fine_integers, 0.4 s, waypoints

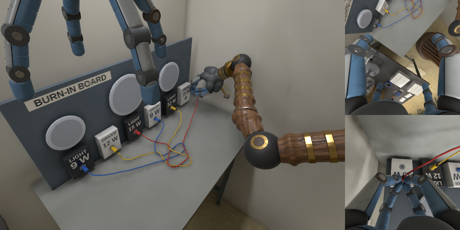R 909 -300 119, 71 19 -67, 28 81 52, 8, tips 0 -16 178, 15 5 178, 0 11 175, -10 -2 175. L 619 280 501, 0 0 -100, 0 -100 0, 195, tips 0 110 179, 110 0 179, 0 -110 179, -110 0 179. Camera 347 397 616, 57 -55 -60, -68 -73 2
90883,-30017,11918,6110,22916,5240,776,0,-1639,17828,1505,482,17833,9,1097,17533,-981,-166,17549,61868,27973,50060,31398,18,-39,19540,0,10978,17881,10985,1,17878,0,-10985,17878,-10985,0,17878

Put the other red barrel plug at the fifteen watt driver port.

91190,-29671,7527,6104,22884,5251,0,0,-1087,17552,614,-11,17384,15,738,17353,-625,23,17369,61868,27958,50072,31404,22,-25,19540,0,10978,17881,10985,1,17878,0,-10985,17878,-10985,0,17878
